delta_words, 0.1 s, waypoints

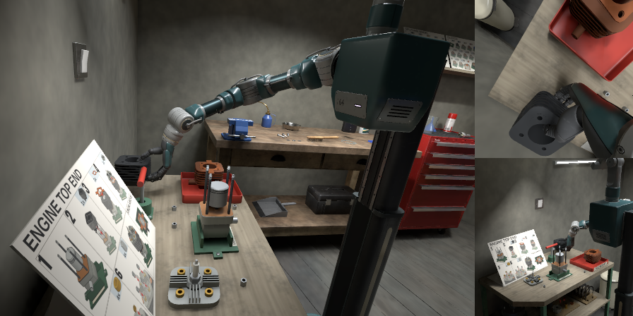R -296 367 916, -86 48 -18, 47 88 10, 50, tips 17 21 124, 21 86 125, 4 86 125, -13 87 122, -28 77 109. Base. Camera 1265, 4 30 95, 99 -12 0

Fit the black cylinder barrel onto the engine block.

R up 5 tipnear 1 tipleft 1 close 14t501529492i500475497m500484498r500494499l500500500 B500500500
